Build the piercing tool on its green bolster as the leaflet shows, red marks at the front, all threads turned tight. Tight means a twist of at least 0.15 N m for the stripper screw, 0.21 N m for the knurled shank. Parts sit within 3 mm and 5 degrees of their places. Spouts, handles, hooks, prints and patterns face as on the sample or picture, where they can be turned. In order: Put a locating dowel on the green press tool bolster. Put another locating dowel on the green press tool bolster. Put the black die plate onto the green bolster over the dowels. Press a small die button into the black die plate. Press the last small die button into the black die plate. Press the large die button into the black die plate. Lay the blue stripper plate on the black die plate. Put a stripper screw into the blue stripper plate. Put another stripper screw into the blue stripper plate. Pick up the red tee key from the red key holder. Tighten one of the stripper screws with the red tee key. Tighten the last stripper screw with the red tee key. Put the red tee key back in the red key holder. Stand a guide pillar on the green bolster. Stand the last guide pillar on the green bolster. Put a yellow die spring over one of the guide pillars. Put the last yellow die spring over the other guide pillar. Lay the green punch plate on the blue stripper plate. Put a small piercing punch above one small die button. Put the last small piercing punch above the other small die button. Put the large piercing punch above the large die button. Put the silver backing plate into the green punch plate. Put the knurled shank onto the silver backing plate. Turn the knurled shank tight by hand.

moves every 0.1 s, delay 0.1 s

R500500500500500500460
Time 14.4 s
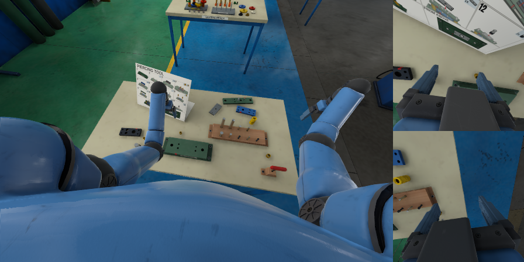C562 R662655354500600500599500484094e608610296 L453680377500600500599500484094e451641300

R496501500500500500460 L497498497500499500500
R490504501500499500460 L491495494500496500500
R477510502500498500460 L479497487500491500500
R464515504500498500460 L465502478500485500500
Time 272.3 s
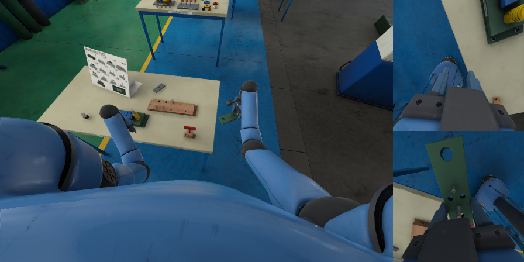C562 R566678377500600500540500408056e560630297 L397685344500600500565500576044e437648278

B510521535
B512527545
B514533554
B516537561
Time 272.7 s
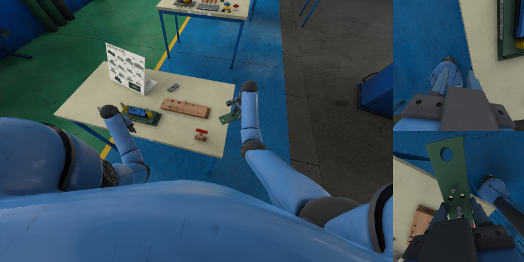C562 R566678377500600500540500408056e562630295 L397685344500600500565500576044e438648278

B517540567
B517542572
B518544576
B519546577
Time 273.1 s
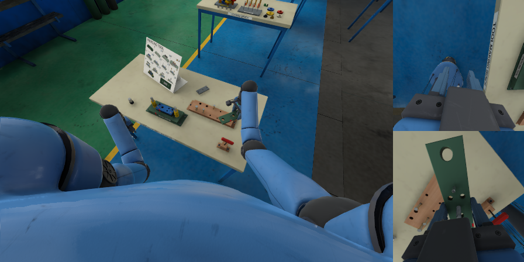C562 R566678377500600500540500408056e564630294 L397685344500600500565500576044e440648278

B519546578
B518545576
B518543573
B517541568
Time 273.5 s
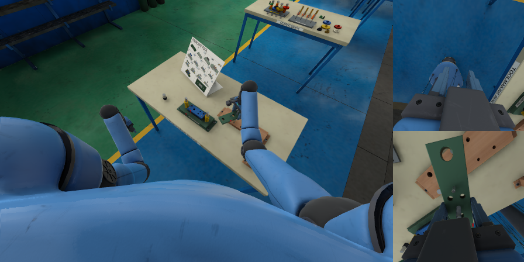C562 R566678376500600500540500408056e565630293 L397686344500600500565500576044e441648277

B516537563
B514532555
B512526546
B509521536
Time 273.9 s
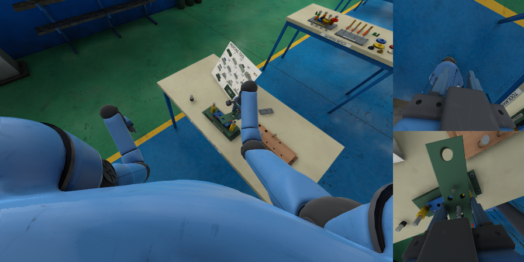C562 R566678377500600500540500408056e564630295 L398686344500600500565500576044e440648277

B507515526
B505508516
hold
hold
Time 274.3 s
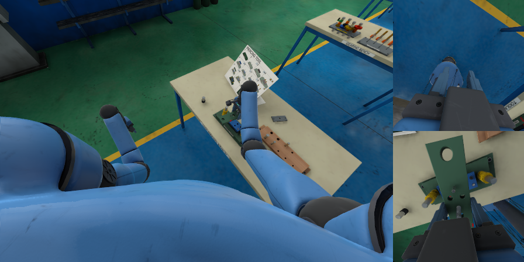C562 R567678377500600500540500408056e562630297 L398686344501600500565500576044e438648277

hold
hold
hold
hold
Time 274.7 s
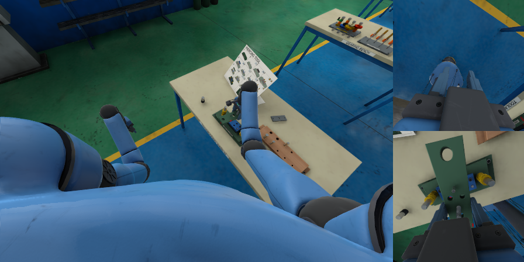C562 R566678377500600500540500408056e559630298 L397685344500600500565500576044e436648278

R498495499500505500500
R500496499500512500500
R501497499500522500500
R501497500500530500500
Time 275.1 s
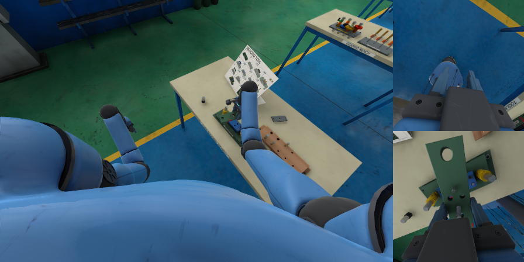C562 R566678377500600500527500404056e561630297 L397685344500600500565500576044e437648278

R500497501501537500500
R499498501501541500500
R499499500500541500500
R499498501500541500500
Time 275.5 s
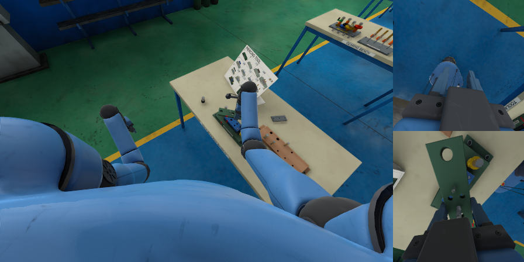C562 R566680378500600500469500405056e560630298 L397685344500600500565500576044e437648278

R500497501500539499500
R500498500500534500500
R500497500500523500500
R500495500500514500500
